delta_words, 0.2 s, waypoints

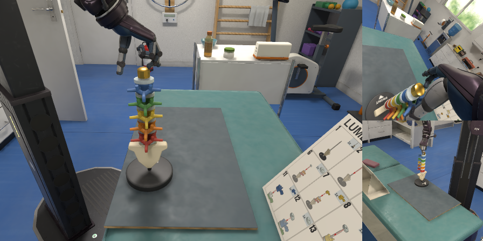R -90 172 510, 1 100 -1, 85 -1 53, 70, tips 13 -10 103, 20 88 105, 5 57 98, -8 33 54, -18 34 47. Base. Camera 525, 1 53 85, 100 -2 0

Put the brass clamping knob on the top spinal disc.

R right 5 down 10 away 3 tipleft 1 open 10t500500500i500501500m501552501r500501501l500500501 B500500500
